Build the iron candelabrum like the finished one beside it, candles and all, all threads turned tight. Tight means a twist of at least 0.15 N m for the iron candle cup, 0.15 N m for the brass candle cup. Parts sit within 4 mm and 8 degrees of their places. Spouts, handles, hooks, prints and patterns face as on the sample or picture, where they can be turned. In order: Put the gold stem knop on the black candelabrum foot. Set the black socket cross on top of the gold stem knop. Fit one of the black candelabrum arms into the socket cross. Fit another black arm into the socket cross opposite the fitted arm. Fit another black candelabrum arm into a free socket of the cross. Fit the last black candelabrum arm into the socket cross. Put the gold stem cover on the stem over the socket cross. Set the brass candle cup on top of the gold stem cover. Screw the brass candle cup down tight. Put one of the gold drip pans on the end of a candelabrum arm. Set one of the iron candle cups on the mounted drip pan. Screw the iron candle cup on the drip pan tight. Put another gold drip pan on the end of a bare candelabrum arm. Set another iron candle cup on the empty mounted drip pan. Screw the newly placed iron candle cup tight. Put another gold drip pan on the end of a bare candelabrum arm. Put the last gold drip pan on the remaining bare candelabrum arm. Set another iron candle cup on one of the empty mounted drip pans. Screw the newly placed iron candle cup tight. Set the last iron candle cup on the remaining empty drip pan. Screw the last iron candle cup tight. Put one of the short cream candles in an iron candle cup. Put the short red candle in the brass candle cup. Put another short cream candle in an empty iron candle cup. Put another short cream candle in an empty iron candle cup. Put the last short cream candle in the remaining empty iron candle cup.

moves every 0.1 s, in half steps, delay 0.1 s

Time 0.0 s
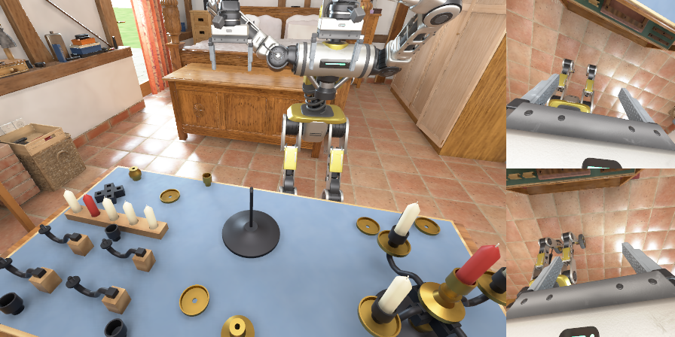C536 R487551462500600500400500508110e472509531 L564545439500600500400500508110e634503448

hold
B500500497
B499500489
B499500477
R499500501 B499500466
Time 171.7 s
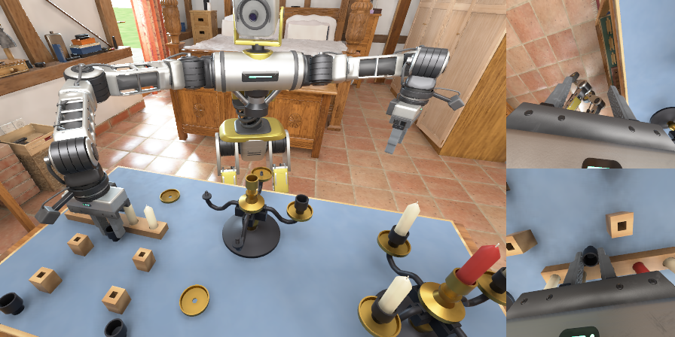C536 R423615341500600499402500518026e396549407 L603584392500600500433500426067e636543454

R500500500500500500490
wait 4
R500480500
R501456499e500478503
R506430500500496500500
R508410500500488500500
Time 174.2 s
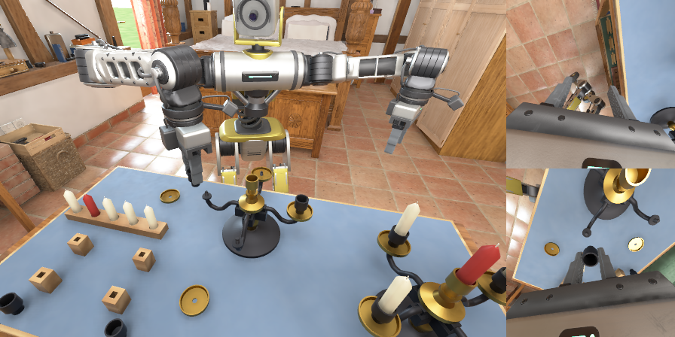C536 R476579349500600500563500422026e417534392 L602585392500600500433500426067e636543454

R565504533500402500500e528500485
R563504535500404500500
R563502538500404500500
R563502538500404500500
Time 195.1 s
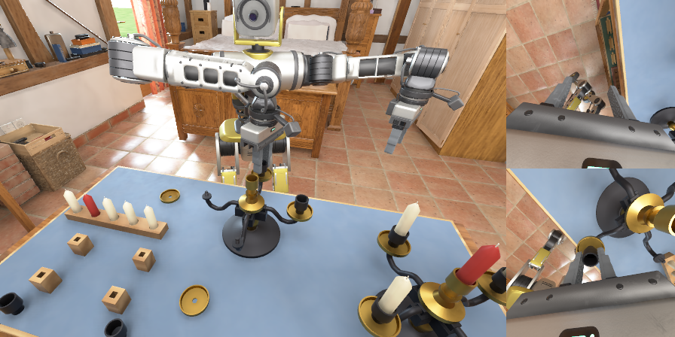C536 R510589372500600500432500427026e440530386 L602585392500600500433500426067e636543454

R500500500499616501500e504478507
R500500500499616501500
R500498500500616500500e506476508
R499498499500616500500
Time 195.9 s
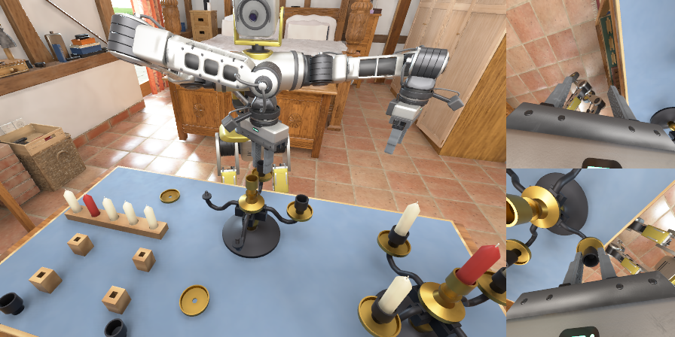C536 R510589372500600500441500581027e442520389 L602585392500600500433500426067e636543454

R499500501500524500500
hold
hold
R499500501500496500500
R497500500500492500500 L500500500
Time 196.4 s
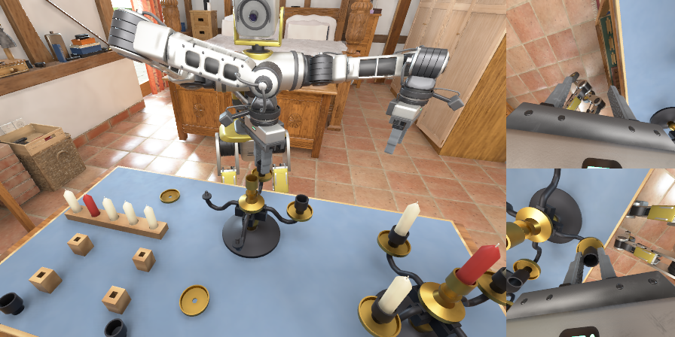C536 R510589372500600500457500591026e442519390 L602585392500600500433500426067e636544454

hold
R499500501501496501511
hold
hold
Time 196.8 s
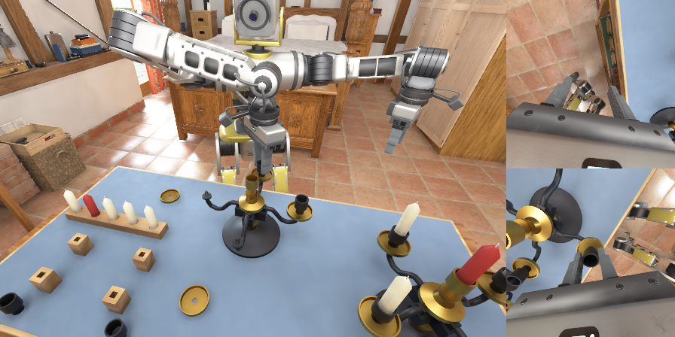C536 R510589372500600500455500589029e442519390 L602585392500600500433500426067e636544454

hold
R500496500
R500478500
R494458500
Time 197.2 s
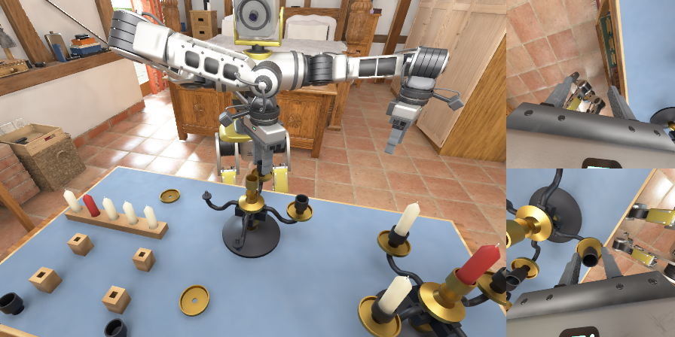C536 R510588372499600501454499589037e442519390 L602585392500600500433500426067e636544454

R479444502e478472520
R461440504
R434468509500502500500
R411502510500502500539
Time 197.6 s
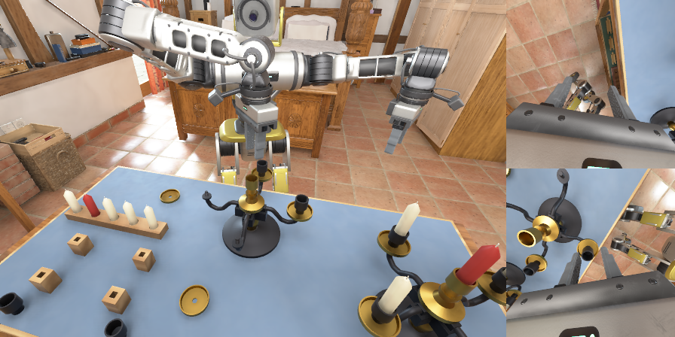C536 R506578372500600500454500589037e437514393 L602585392500600500433500426067e636543454

R403530510
R406546510500502500500
R408556510e422532533
R411560510e428534536
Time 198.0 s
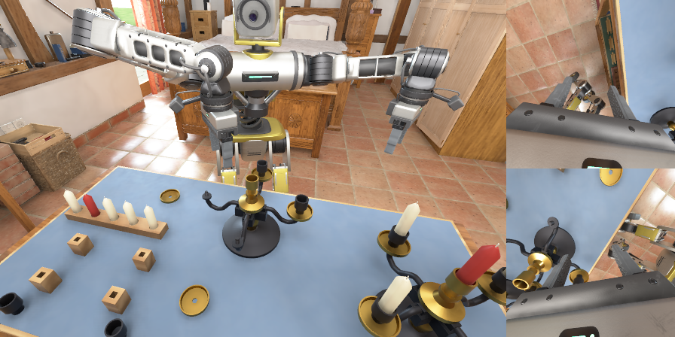C536 R483584374500600500456500590076e418519399 L602585392500600500433500426067e636544454

R413562511e432540537
R414564510500502500500
R414564510
R417562510
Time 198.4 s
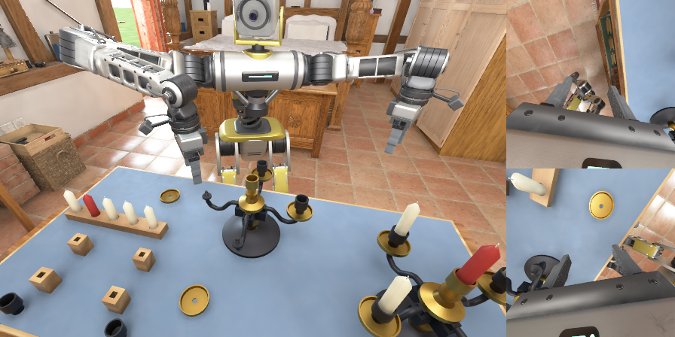C536 R463598376501600500456500590076e402528407 L602585392500600500433500426067e636543454

R424556508e449558548
R435546508501502501500
R455532504
R473518502
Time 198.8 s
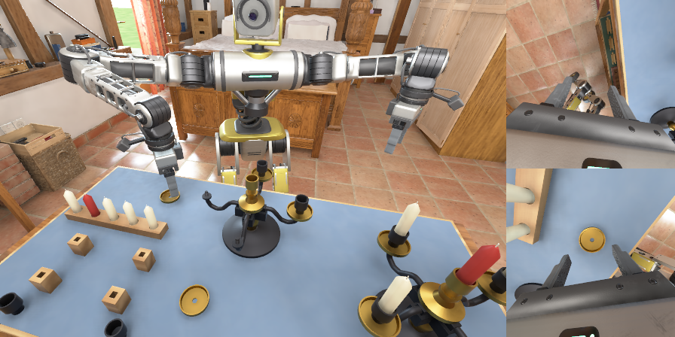C536 R447610377501600501457500590076e390540418 L602585392500600500433500426067e636543454

R489508500499500501500
hold
hold
hold
hold
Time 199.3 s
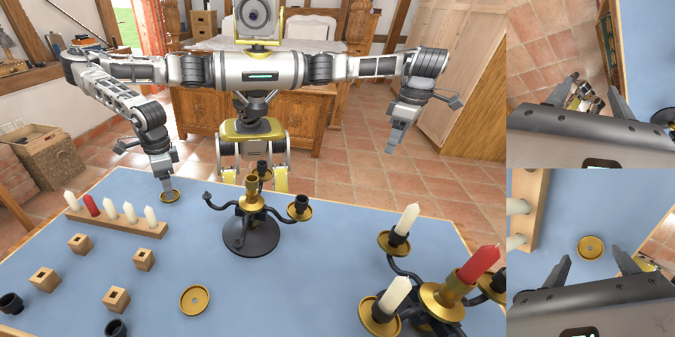C536 R445612377500600500457500590076e389542420 L602585392500600500433500426067e636543454

R500518500
R501536499
R503536500
R501526501
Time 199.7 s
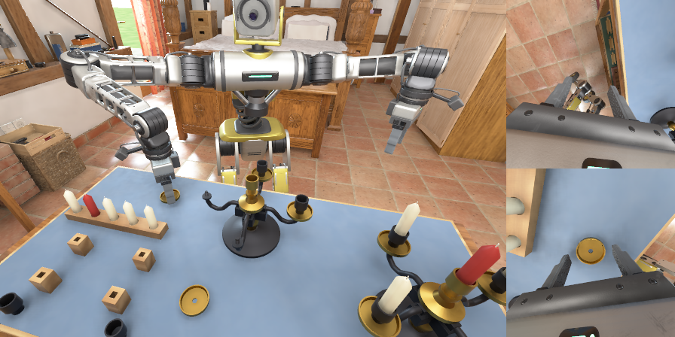C536 R445617377500600500457500590076e389542419 L602585392500600500433500426067e636543454

R500514500
hold
hold
R500498500500500500460
R500498500500500500460
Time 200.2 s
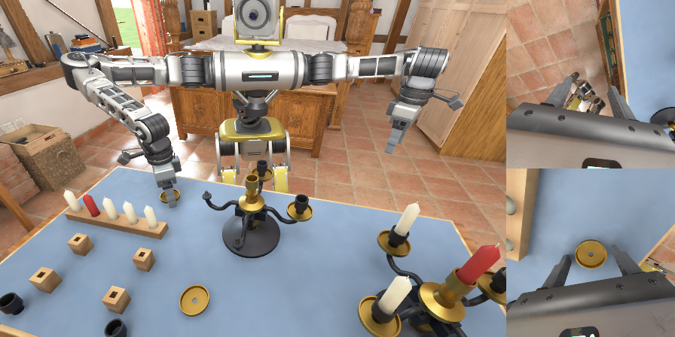C536 R445619377500600500457500590076e389543418 L602585392500600500433500426067e636543454

R500500500500500500460
R500500500500500500460
R500500500500500500490
R500500500500500500490
R500500500500500500490
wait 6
R500502500
hold
hold
R501482499
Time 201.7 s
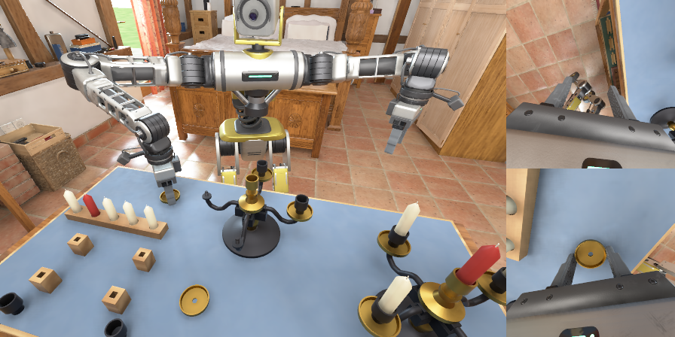C536 R445619377500600500457500590055e389543418 L602585392500600500433500426067e636543454

R506458497
R519436485
R536422473
R550422462
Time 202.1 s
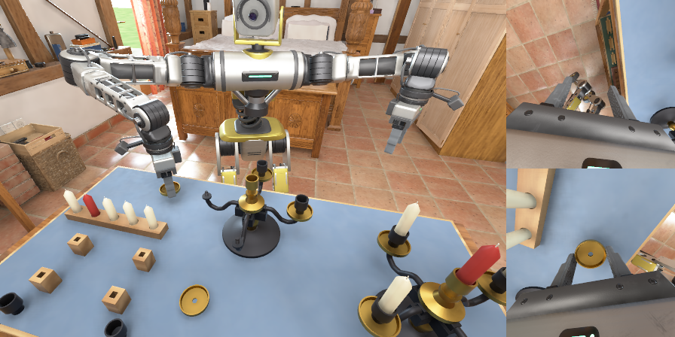C536 R448608375500600500457500590055e390541418 L602585392500600500433500426067e636543454

R561428456
R568434451
R571440448e563456447
R564450453e561464456
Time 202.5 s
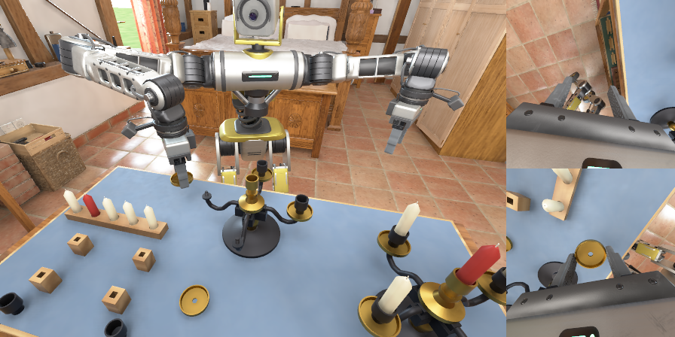C536 R460594367500600500457500590055e401532406 L602585392500600500433500426067e636543454

R554458460e553476464
R537472472e538484478
R521484484
R508494494
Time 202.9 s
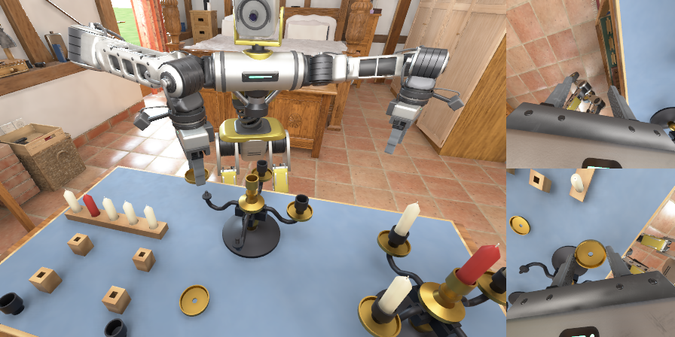C536 R473585358500600500457500590055e413526399 L602585392500600500433500426067e636543454

hold
R500500500
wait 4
R511508486
R520516473
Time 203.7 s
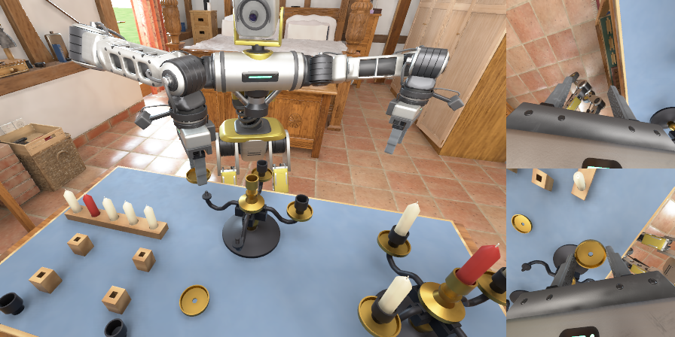C536 R474584358500600500457500590055e414525398 L602585392500600500433500426067e636544454

R519514474
R515510481
R507512490
R503514497499500501500
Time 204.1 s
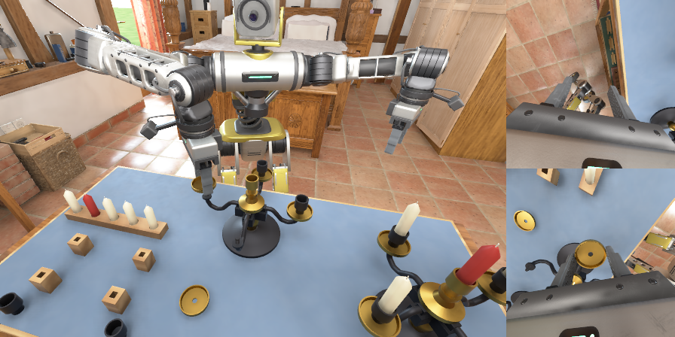C536 R478587353500600500457500590055e419527394 L602585392500600500433500426067e636544454

R500516500
R500516500
R500516500
R499516501
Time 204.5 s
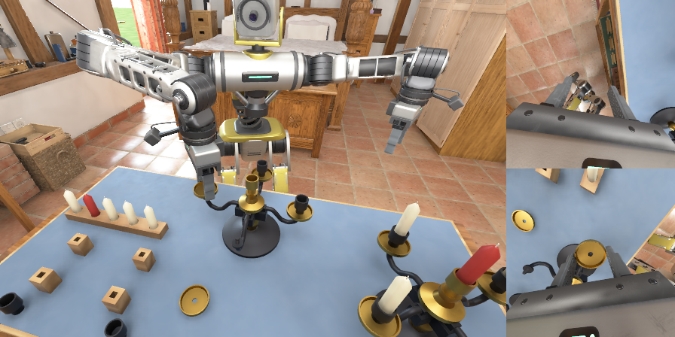C536 R478591352499600500457500590055e420528393 L602585392500600500433500426067e636544454

R500516500
R500512500
R500506500
hold
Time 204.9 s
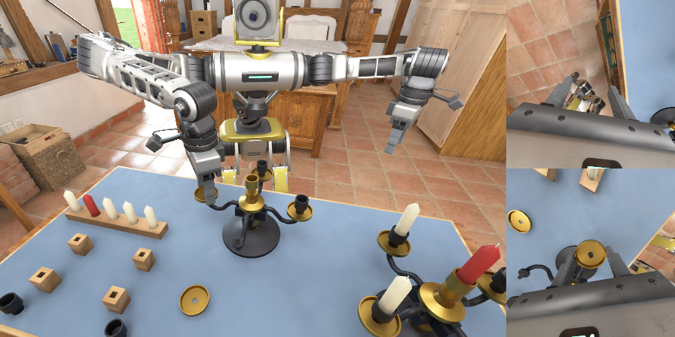C536 R478594352499600500457500590055e419530393 L602585392500600500433500426067e636544454

hold
R500502500500500500512
hold
hold
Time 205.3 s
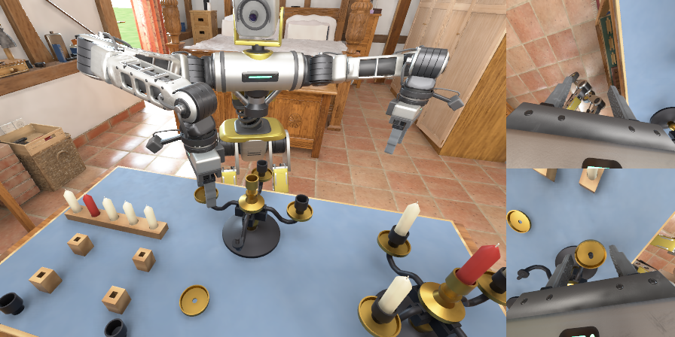C536 R478594352499600500457500590067e419530393 L602585392500600500433500426067e636544454

hold
R499490499
R499474499500502500500
R500460489501510496500e503480506
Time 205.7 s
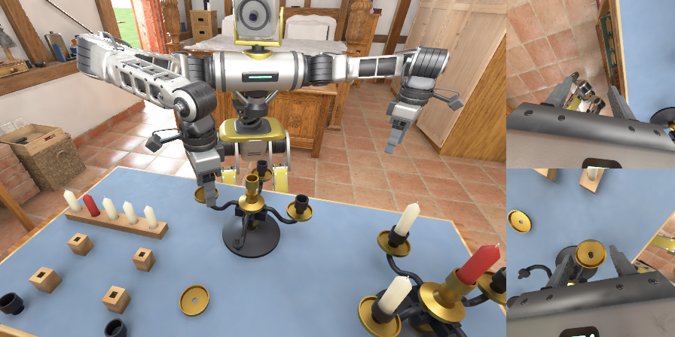C536 R478593352499600500457500591067e419530393 L602585392500600500433500426067e636544454

R499456472503520491500
R497470448504534487500
R495496427505550480500
R493516414504558476509
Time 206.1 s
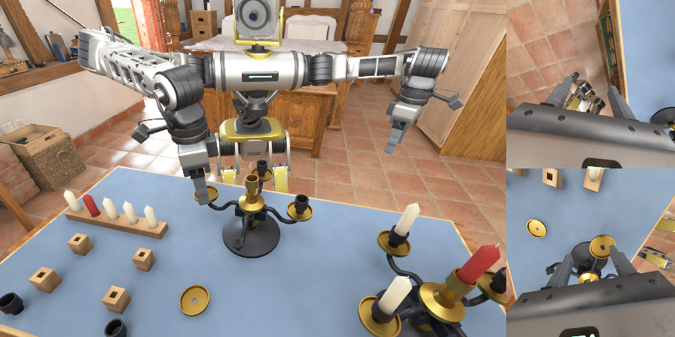C536 R478585343507600502477500597067e421527393 L602585392500600500433500426067e636543454

R493528408499560475500
R496538408495560476500
R494542410494558478500e518532484
R493548411492554479500
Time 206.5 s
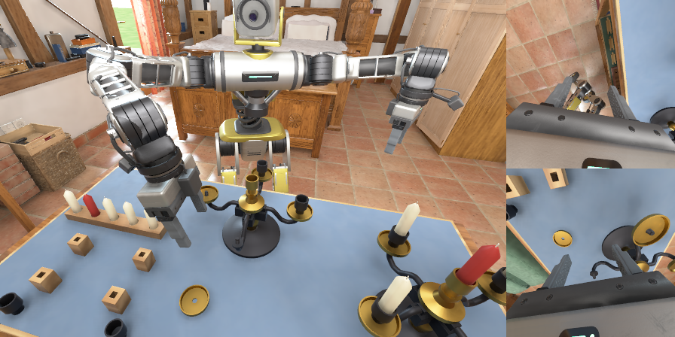C536 R477592323526597494523500597076e425535389 L602585392500600500433500426067e636543454

R493556420490550482500
R495562438491540486500
R497560459493526490500
R499550477496514496500
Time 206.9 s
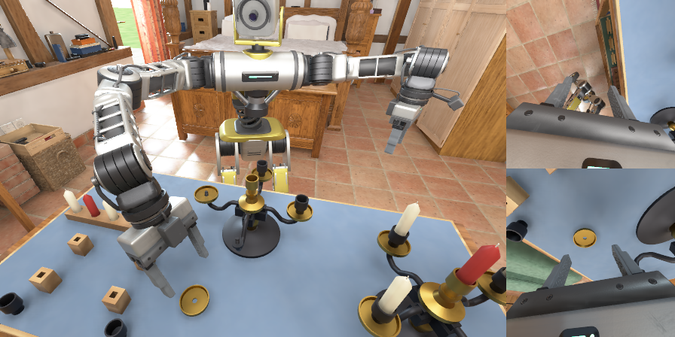C536 R476604308533592480554499584076e429544385 L602585392500600500433500426067e636543454

R500534492
R500518497
R500506500
hold
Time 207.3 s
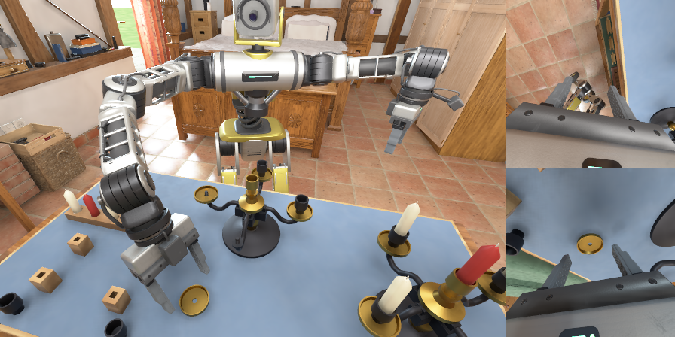C536 R475611306533591477557500582076e431549384 L602585392500600500433500426067e636543454

hold
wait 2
R503510497
R505522494499500499500
R510528493
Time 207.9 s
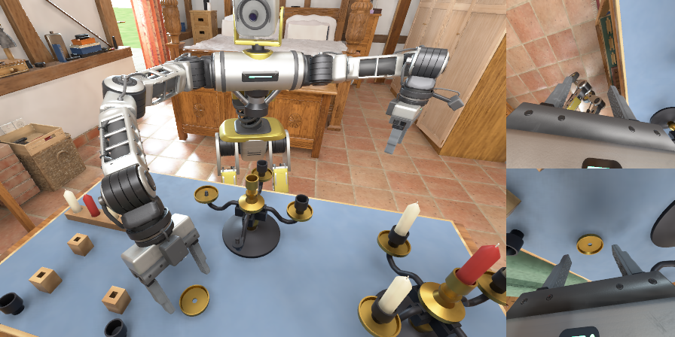C536 R476611306533591477557500582076e431549384 L602585392500600500433500426067e636543454

R510528493
R508522494
R504514496
hold
